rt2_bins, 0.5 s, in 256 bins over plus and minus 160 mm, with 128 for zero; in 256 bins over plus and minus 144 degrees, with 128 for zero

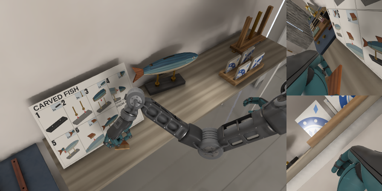R 170 -72 721, 70 68 -22, 70 -72 2, 51, tips 15 14 124, 21 79 126, 4 80 125, -13 80 121. L 525 596 866, -25 10 -96, -35 -94 0, 27, tips 16 -18 107, 16 -76 107, 6 -44 63, -10 -43 56. Base. Camera 157 923 1716, 40 -53 -75, -80 -61 0

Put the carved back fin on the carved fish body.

0 128 128 128 128 128 128 121 128 128 128 128 128 128 128 128 128 128 128 128 126 122 137 128 128 128 223 128 128 128 128 128 128 128 128 128 128 128 128 128 128 128
